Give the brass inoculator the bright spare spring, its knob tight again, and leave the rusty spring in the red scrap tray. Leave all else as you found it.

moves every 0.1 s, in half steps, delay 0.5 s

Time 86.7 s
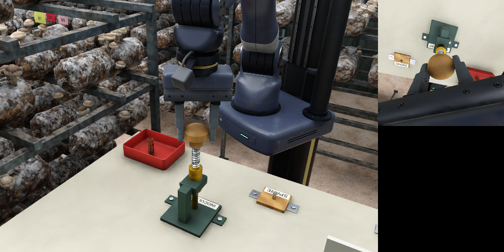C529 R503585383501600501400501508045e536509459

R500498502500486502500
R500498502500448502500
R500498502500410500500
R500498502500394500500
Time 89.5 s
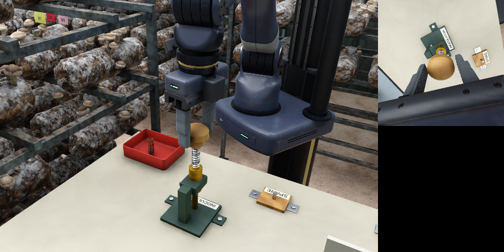C529 R503585383500600500557500582055e537509459

R500498504500398500460
R500498502500434500460
R500498502500480500460
R500500502500538500490
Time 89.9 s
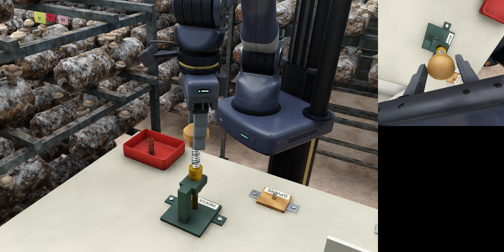C529 R503585383500600500479500598055e537509459

R500500502498586500490
R500500502498608500490
R500500502498612500500
R500500502498612500500
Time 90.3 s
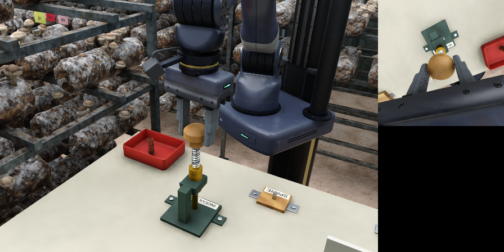C529 R503585383500600500421500562046e537509459

R500500502498612500500
R500500502498610500500
R500500502498610502500
R500500502498612502500
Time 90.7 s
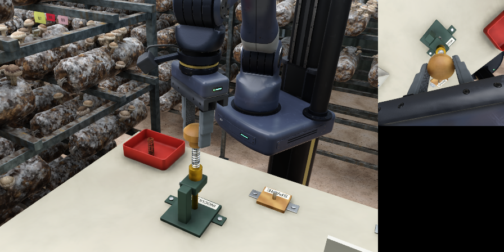C529 R503585383500600500461500592045e537509459

R500500502496610502500
R500500502496610502500
R500500502498608502500
R500500502498610502500
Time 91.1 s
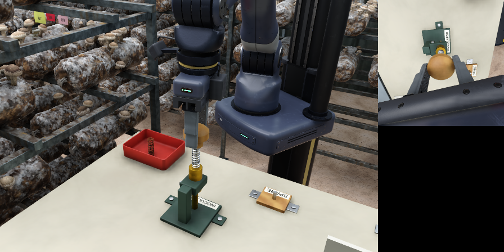C529 R503585383500600501542499591045e536509459

R500500502498612502500
R500500502498610502500
R500500502500608502500
R500500502500610502500
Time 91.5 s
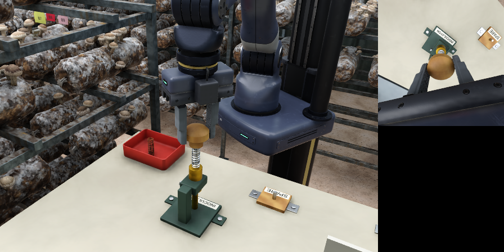C529 R503585383501600500596499529045e536509459

R500500502500612502500
R500500502500610502500
R500500502500612502500
R500500502500610502500
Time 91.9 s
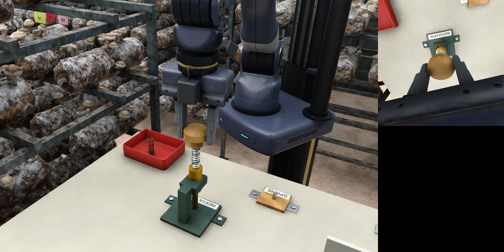C529 R503585383501600500586499449045e536509459

R500500502500610500500
R500500502498610500500
R500500502498610500500
R500500502498612502500
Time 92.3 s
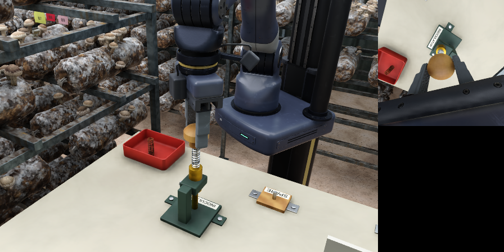C529 R503585383500600500520500402045e536509459

R500500502498610502500
R500500502498610502500
R500500502498602502500
R500500502498562502500
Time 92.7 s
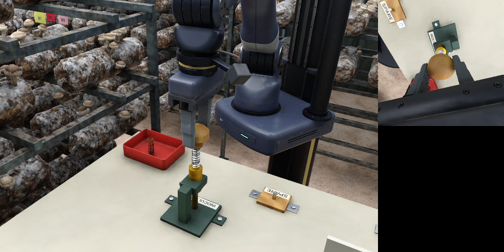C529 R503585383500600500441500419045e536509459

R500500502498522502500
R500500502500504502500
hold
hold
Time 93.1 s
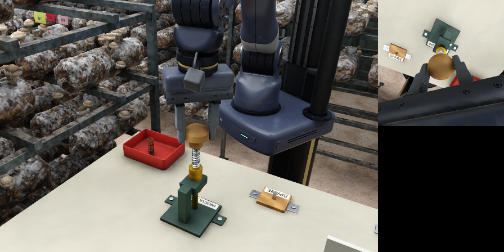C529 R503585383501600501400501491045e536509459

R500500502500496502510
R500500502500486502500
R500500502500452502500
R500498502500416502500
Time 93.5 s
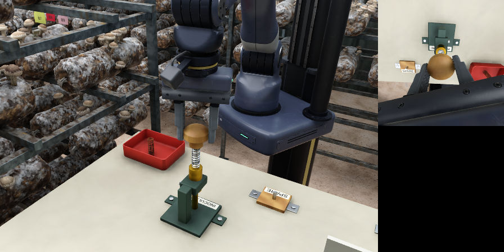C529 R503585383501600500402501519045e536509459

R500496504500400500500
R500496504500396500500
R498498502500398500500
R500498502500396500500
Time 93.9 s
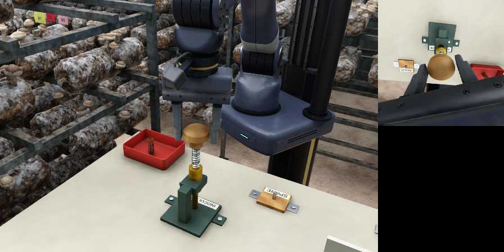C529 R503585383500600500400500509055e536509459

R500498502502396500500
R500498504502396500500
R500498504500396500500
R500498504500398500500
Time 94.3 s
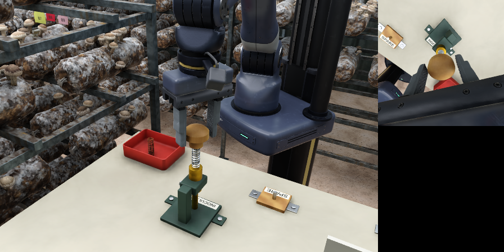C529 R503585383500600500420500440055e537509459

R500498502500398500500
R500500502502404500460
R500498502502436500460
R500498502500472500460
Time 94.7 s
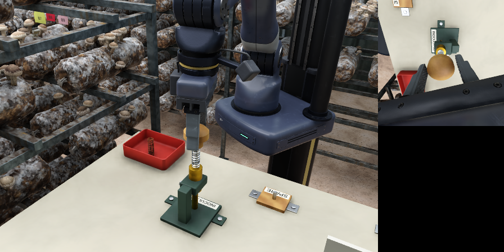C529 R503585383500600500487500401055e537509459

R500498502498492500460
R500498502500500500490
R500498502500502498490
R500498502498500498490
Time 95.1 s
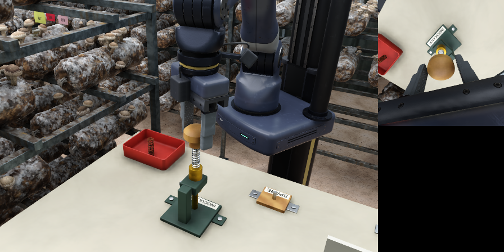C529 R503585383500600500555500416050e537509459

R500498502498500500500
hold
hold
R500498502498544500500
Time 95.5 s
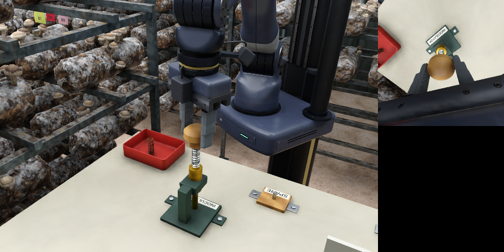C529 R503585383500600500560500420045e537509459

R500498502498590500500
R500498502498606500500
R500498502498606500500
R500498502498606502500
R500498502498606502500
R500498502496606502500
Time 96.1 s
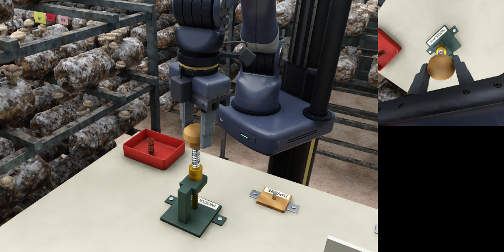C529 R503585383500600500550500413045e537509459

R500498502496608502500
R500498502498606502500
R500498502498604502500
R500498502498606502500
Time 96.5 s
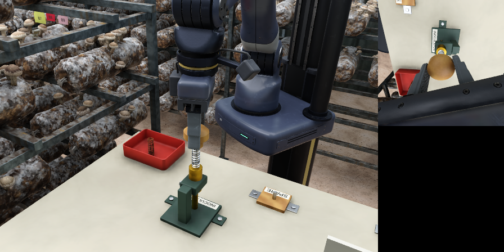C529 R503585383500600501472501404045e536509459

R500498502498600502500
R500498504500486500500
hold
hold
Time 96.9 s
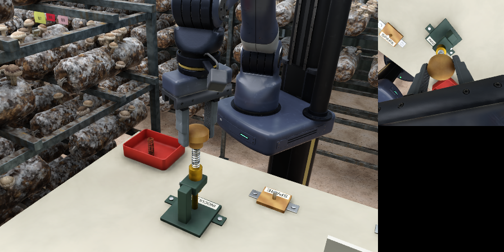C529 R503585383501600501412501453045e536510459

hold
hold
R500498502500526500500
R500498502500550500500
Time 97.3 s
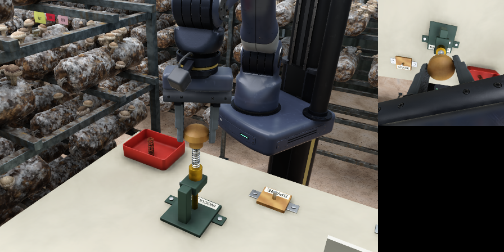C529 R503585383501600500400501494045e536509459

R500498502500540500500
hold
hold
R500498504500504500519
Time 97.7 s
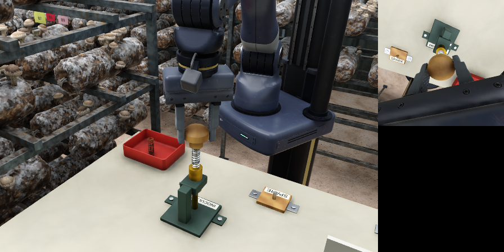C529 R503585383501600500401501487045e536509459

hold
hold
hold
R500494502
